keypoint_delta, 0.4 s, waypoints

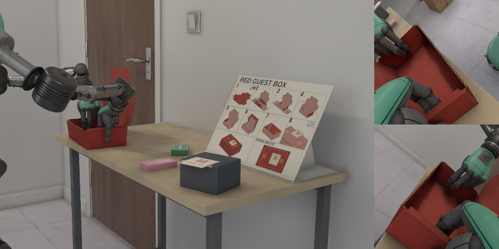R -282 357 1685, -5 99 13, -53 -13 84, 4, tips 16 33 124, 24 52 125, 7 52 123, -10 44 55, -22 42 51. L -394 358 1876, -4 99 11, -42 -12 90, 4, tips 15 -38 123, 23 -58 123, 6 -57 123, -10 -43 57, -22 -41 52. Base. Camera 1146, 0 18 98, 100 -1 0

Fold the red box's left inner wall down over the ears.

R499508501495500503500501495t502519493i498493497m498494497r500499501l500500500 L496498514513505469509499477t501485494i500502499m499501500r499500499l501500499 B500500500
